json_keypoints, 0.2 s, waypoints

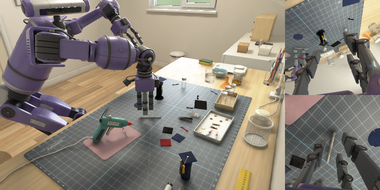R 555 -471 58, 0 0 -100, 19 98 0, 32. L 564 -94 257, 50 -45 -74, 77 61 16, 61. Camera 416 -1229 536, 15 87 -47, 98 -18 -2
{"right": {"points": [554.6, -471.3, 178.0, 549.8, -496.9, 58.0, 559.8, -446.0, 58.0]}, "left": {"points": [503.9, -40.6, 345.3, 595.5, -69.4, 262.8, 533.3, -118.9, 250.2]}}

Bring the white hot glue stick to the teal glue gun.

{"right": {"points": [555.2, -472.1, 163.0, 551.3, -492.8, 43.0, 559.4, -451.8, 43.0]}, "left": {"points": [504.2, -40.6, 345.1, 595.7, -69.3, 262.5, 533.5, -118.8, 250.1]}}
